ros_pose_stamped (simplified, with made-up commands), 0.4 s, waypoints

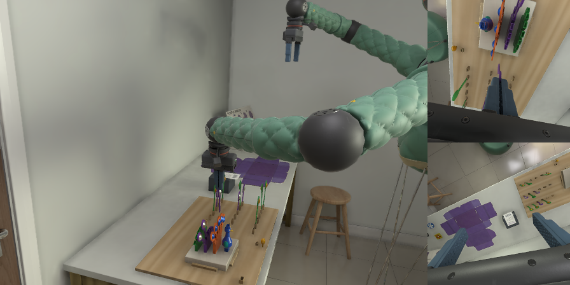R 633 -107 664, 0 0 -100, 0 100 0, 110. L 697 409 236, 2 -14 -99, 98 19 0, 2. Camera 198 1367 688, 47 -84 -26, -87 -49 3
right_pose: {position: {x: 0.6326, y: -0.1069, z: 0.6636}, orientation: {x: 0.000, y: -1.000, z: 0.001, w: 0.001}}
right_gripper: {position: 0.1100}
left_pose: {position: {x: 0.6971, y: 0.4085, z: 0.2364}, orientation: {x: 0.635, y: 0.770, z: -0.045, w: 0.053}}
left_gripper: {position: 0.0020}

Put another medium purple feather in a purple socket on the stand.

right_pose: {position: {x: 0.6324, y: -0.1072, z: 0.6636}, orientation: {x: 0.000, y: -1.000, z: 0.000, w: 0.001}}
left_pose: {position: {x: 0.6894, y: 0.4931, z: 0.2362}, orientation: {x: 0.634, y: 0.770, z: -0.049, w: 0.056}}
left_gripper: {position: 0.0000}
